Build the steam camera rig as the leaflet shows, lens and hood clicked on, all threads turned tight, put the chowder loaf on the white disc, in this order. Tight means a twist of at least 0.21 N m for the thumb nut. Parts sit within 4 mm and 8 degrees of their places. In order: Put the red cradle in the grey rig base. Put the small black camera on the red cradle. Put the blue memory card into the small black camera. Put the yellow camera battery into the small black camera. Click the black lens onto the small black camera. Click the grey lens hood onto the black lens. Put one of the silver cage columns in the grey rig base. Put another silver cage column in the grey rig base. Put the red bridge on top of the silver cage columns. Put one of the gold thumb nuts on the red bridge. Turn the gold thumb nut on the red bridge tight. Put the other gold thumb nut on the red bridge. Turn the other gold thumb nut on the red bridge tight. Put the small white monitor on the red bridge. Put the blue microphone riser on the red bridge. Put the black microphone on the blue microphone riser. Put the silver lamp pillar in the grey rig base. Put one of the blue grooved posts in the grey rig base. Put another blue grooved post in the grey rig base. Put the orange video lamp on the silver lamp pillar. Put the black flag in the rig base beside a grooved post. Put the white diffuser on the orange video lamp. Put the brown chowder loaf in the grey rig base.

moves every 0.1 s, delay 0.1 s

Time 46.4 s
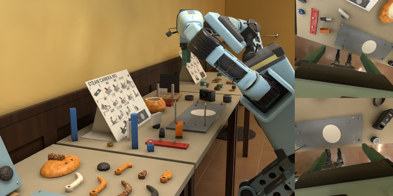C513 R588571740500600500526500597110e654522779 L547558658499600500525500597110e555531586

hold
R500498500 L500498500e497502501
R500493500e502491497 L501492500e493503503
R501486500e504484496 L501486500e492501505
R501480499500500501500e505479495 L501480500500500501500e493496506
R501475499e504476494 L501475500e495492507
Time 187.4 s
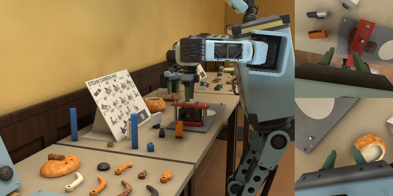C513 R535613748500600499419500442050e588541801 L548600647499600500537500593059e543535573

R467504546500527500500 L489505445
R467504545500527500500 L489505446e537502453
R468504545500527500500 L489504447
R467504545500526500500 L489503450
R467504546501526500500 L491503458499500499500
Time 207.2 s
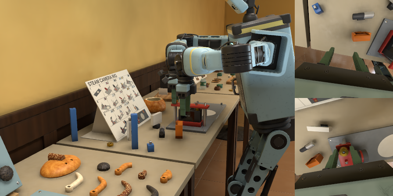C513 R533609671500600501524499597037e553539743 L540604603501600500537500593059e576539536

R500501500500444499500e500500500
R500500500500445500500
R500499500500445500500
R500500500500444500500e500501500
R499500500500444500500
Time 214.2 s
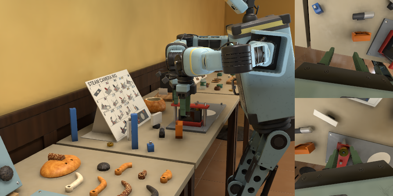C513 R533609671500600501472499596037e553539744 L540604603501600500537500593059e576539536

R500500500500444500500
R500501500500444500500e500500499
R499500500500445500500
R500499500500445500500
R500500500500444500500e500500500
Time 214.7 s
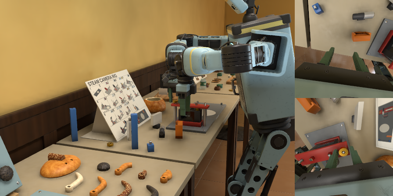C513 R533609671500600501405500533037e553540743 L539604603500600500537500593059e576539536

R500500500500444500500
R500500500500444500500
R500500500500444500500e500499500
R500500500500445500500
R500500499500444500500
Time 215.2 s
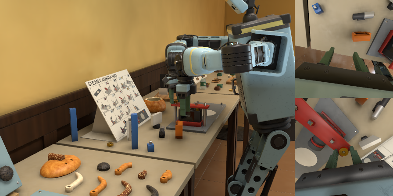C513 R533609671500600501433501426037e553540743 L540604603501600500537500593059e576539536

R500500500500444500500e500500500
R500500500500445500500
R500500500500444500500
R500500500499444500500e500499501
R500500500499446500500
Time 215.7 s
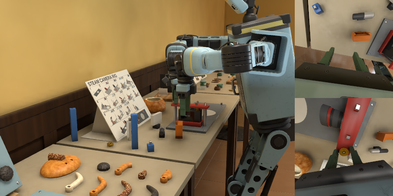C513 R533609671500600501522501402037e553541743 L540604603501600500537500593059e576539536

R500500500500456500500
R500500500500469500463
R500500500500483500500
hold
hold
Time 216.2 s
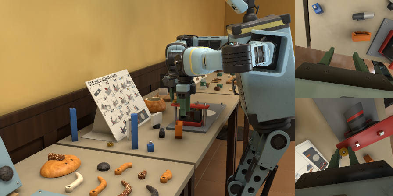C513 R533609671500600501580500440026e553541744 L540604603501600500537500593059e576539536

R500500501500503500500
R500500501500512500500
R500500501500524500500e500497499
R500500501500539500500
R500500501500551500500
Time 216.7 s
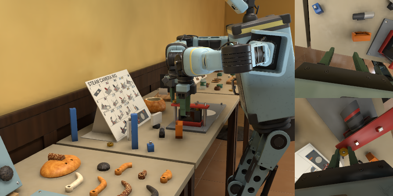C513 R533609671500600501562500422025e553540744 L540604603500600500537500593059e576539536

R500500501500555500500e500499499
R500500501500556500500
R500500501500556500500
R500500500500556500500e499498499
R500500500500556500500
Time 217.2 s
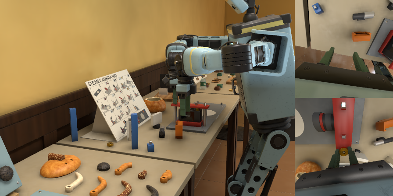C513 R533609671500600501474501403025e553541744 L540604603501600500537500593059e576539536

R500500500500556500500
R500500500500556500500e500499499
R500500500500556500500
R500500500500556500500e500498499
R499500500500556500500
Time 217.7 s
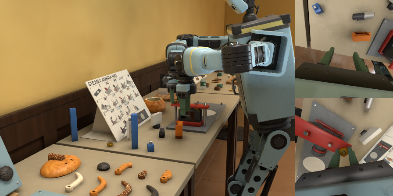C513 R533609671500600501401500486025e553540743 L540604603501600500537500593059e576539536

R499500500500556500500
R499500500500556500500e500498500
R499500500500556500500
R499500500500556500500
R499500500500556500500e500499500
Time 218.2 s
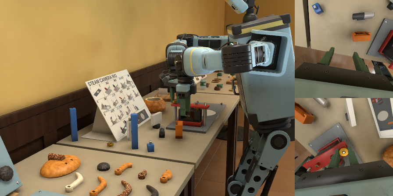C513 R534609671500600501431499573025e553540743 L540604603501600500537500593059e576539536

R499500500500556500500
R499500500500556500500e500498500
R499500500500556500500
R499500500500556500500
R499500501500556500500e500498500
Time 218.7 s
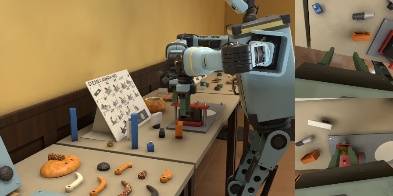C513 R534610671500600501540499592025e553540743 L540604603501600500537500593059e576539536

R499500501500555500500
R499500501500553500500
R499500501500544500500e500498499
R499500501500532500500
R499500501500518500500
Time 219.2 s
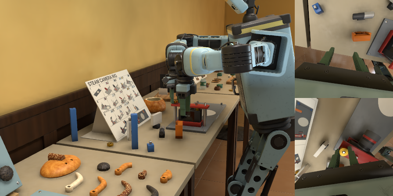C513 R533610671500600501597500523025e553539743 L540604603500600500537500593059e576539536

hold
hold
R499500501501500500512
hold
hold
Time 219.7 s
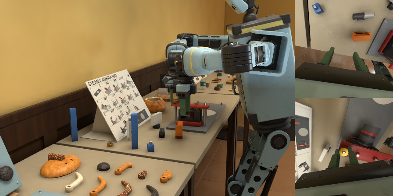C513 R533609671500600501599500513037e553538743 L540604603501600500537500593059e576539536

hold
R501500500500497500500
R501500500500488500500
R500500500500476500500
R500500500500461499500e500500500
